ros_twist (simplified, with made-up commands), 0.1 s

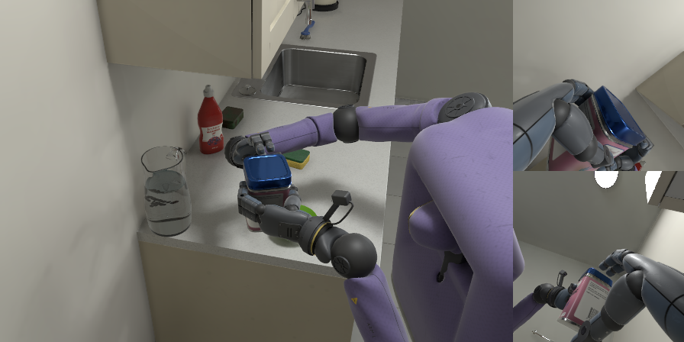R 462 -205 321, -19 97 -14, 6 15 99, 83, tips 17 -19 100, 26 99 102, 7 99 102. L 470 -100 358, 11 -99 1, -99 -11 4, 67, tips 7 0 105, 26 -82 107, 7 -83 107. Camera 551 641 929, -7 -81 -58, -100 8 0

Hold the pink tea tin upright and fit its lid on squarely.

right_twist: {linear: {x: 0.007, y: 0.016, z: -0.021}, angular: {x: 0.33, y: 0.43, z: 0.38}}
right_gripper: {position: 0.083}
right_thumb: {thumb_x: 0.000, thumb_y: 0.003, thumb_z: -0.015}
right_index: {index_x: 0.000, index_y: -0.072, index_z: 0.023}
right_middle: {middle_x: 0.000, middle_y: -0.042, middle_z: 0.013}
left_twist: {linear: {x: 0.025, y: 0.047, z: 0.022}, angular: {x: 0.00, y: 0.00, z: 0.00}}
left_gripper: {position: 0.052}
left_thumb: {thumb_x: 0.000, thumb_y: 0.000, thumb_z: 0.000}
left_index: {index_x: 0.000, index_y: 0.000, index_z: 0.000}
left_middle: {middle_x: 0.000, middle_y: 0.000, middle_z: 0.000}
